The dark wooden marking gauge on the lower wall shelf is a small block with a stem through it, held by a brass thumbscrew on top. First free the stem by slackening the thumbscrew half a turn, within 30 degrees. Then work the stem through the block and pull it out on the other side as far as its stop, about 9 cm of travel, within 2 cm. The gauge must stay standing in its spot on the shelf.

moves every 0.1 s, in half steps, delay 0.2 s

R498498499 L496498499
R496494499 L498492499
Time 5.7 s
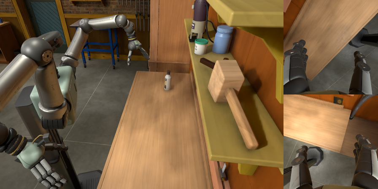C535 R422641349559580512522497403126t500425645i523574647m500574647r477574647e401561407 L485643561523596483413512452126t500576645i523426647m500426647r477426647e395585582

R496480499e502482501 L498480499e502482499
R498468499e504466499 L496468499e501468502
R498466499e504462499 L496464501e501464502
R496478501e504476501 L496478501e502478501
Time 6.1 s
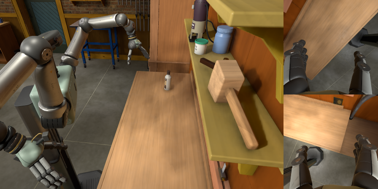C535 R422638348559580511523497403126t500425645i523574647m500574647r477574647e401560407 L485640561523596483413512452126t500576645i523426647m500426647r477426647e395584582

hold
hold
hold
hold
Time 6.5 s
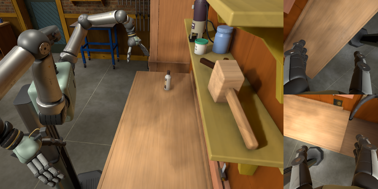C535 R422635349559580511522498403126t500425645i523574647m500574647r477574647e401554407 L484636561523596483413512452126t500576645i523426647m500426647r477426647e395579582

hold
Ri500502499r500502499
Ri500509496r500509496
Ri500514493r500514493
Ri500522487r500522487
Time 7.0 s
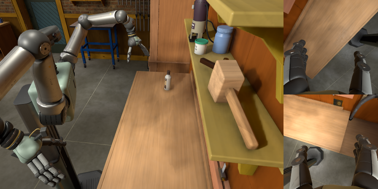C535 R422635349559580511522497403126t500425645i523574647m500574647r477574647e401554407 L485636561523596483413512452126t500576645i523426647m500426647r477426647e395579582

Ri500516490r500516490
Ri500513491r500513491 L498498499
Ri500508494r500508494
Ri500506495r500506495
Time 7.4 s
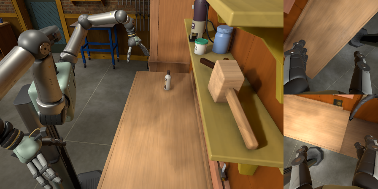C535 R422635349559580511522497403126t500425645i523593636m500574647r477593636e401554407 L485636561523596483413512452126t500576645i523426647m500426647r477426647e395579582

Ri500504497r500504497
R510502501497506497500t500503500m500497500e508500517
R543510503489518495500t500507500i500501499m500494500r500501499e523500552
R566516507483526493500t500510500m500491500e548508575
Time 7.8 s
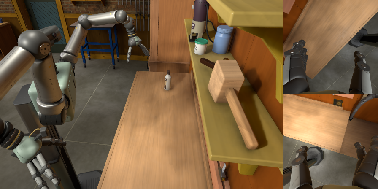C535 R422635349559580511522497403126t500424645i523601631m500574647r477601631e401554407 L485636561523596483413512452126t500576645i523426647m500426647r477426647e395579582

R574514509482530491500t500511500m500490500e564516579
R575508505484532490500t500510500m500489500e565524575
R574502501485532488500t500508500m500489500e563528575
R570496494487532486500t500506499m500489499e560532572
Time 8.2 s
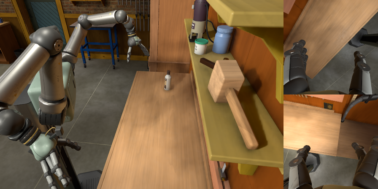C535 R435638349563577493505486401113t500434645i523602629m500564647r477602629e410556420 L485636561523596483413512452126t500576645i523426647m500426647r477426647e395579582

R567490489490532485500t500505499m500489499
R568484487492532483500t500506499m500489499
R567478483493532481500t500507500m500489495
R568472479495532480500t500508500m500489491e573564553
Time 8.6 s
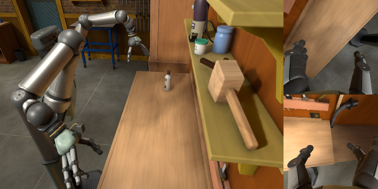C535 R452637347565569469479477405091t500442645i523602629m500551646r477602629e424563435 L485636561523596483413512452126t500576645i523426647m500426647r477426647e394579582

R568464477497530481500t500509500m500489487e583578545
R568456479499528479500t500509497m500490488e576582541
R565450482500528475500t500509494m500490492e564582538
R561442489499526471500t500509491m500490497e561588535
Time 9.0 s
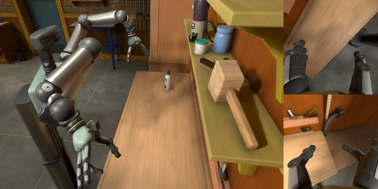C535 R467630342564559451454478414069t500449645i523602629m500536638r477602629e439576446 L485636561523596483413512452126t500576645i523426647m500426647r477426647e394579582

R560438499500520469500t500509488m500497499e549584532
R560434510500516467500t500510488m500496500e537578533
R556436521499512465500t500510492e534582530
R551440532498506462500t500509496e530584527
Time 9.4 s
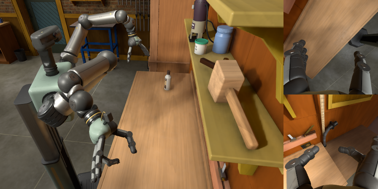C535 R480620340564548440437487423049t500460639i523602629m500526631r477602629e451594453 L485636561523596483413512452126t500576645i523426647m500426647r477426647e394579582

R549446540498500462500t500507499e519578530
R547448548495496464500t500496504m500497499e516584527
R543448557493494465500t500503501m500499500e522604520
R541452563490492466500e519614515
